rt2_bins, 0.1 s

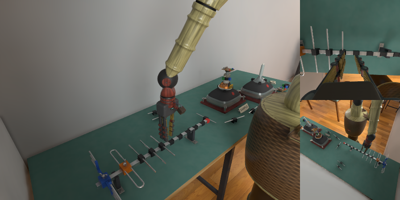R 401 381 895, 0 1 -100, 15 -99 -1, 34. Base. Camera -126 794 1432, 75 -47 -47, -55 -83 -5

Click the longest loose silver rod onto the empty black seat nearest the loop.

0 127 110 128 127 128 139 189 128 128 128
